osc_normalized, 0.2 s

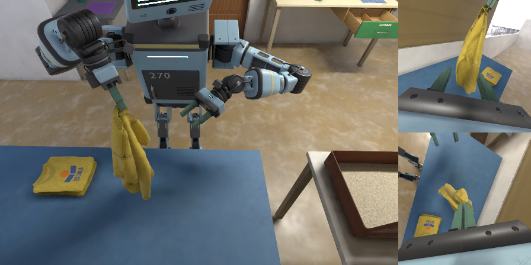R 528 -80 553, 20 26 -94, 79 53 31, 3. L 437 102 407, 61 -75 -26, -78 -63 -2, 60. Base. Camera 1010 144 1000, -65 -1 -76, -2 100 0

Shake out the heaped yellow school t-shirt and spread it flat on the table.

[0.000, 0.000, 0.000, 0.000, 0.000, 0.000, 1.00, 0.035, -0.182, 0.194, -0.003, 0.003, 0.006, -0.09, 0.000, 0.000, 0.000]
